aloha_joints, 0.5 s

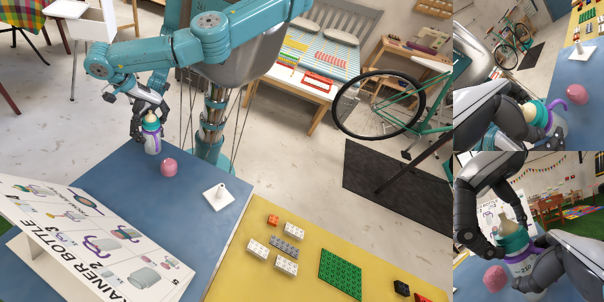R joints 7 6 -41 76 -8 -7 86, 427 65 68, 19 86 -48, 98 -20 4, 51, tips 16 11 124, 22 76 125, 5 77 125. L joints 70 -6 -92 38 89 -107 -158, 422 67 140, 0 0 -100, 91 -41 0, 57, tips 15 -9 125, 22 -81 126, 4 -81 125. Torso joints 440. Base. Camera 742 554 613, -62 -35 -71, -64 75 19
[1.221, -0.097, -1.606, 0.667, 1.559, -1.868, -2.750, 0.59, 0.015, -0.009, 0.125, 0.022, -0.081, 0.126, 0.004, -0.081, 0.125, 0.123, 0.099, -0.721, 1.323, -0.143, -0.117, 1.506, 0.53, 0.016, 0.011, 0.124, 0.022, 0.076, 0.125, 0.005, 0.077, 0.125, 0.440, 0.000, 0.000, 0.000]

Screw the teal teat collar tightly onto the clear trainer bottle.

[1.122, 0.202, -1.372, 0.952, 1.739, -1.572, -1.911, 0.67, 0.015, -0.007, 0.125, 0.022, -0.086, 0.126, 0.004, -0.086, 0.125, 0.121, 0.093, -0.714, 1.304, -0.153, -0.104, 1.499, 0.37, 0.011, 0.048, 0.115, 0.020, 0.053, 0.120, 0.005, 0.062, 0.121, 0.441, 0.000, 0.000, 0.000]
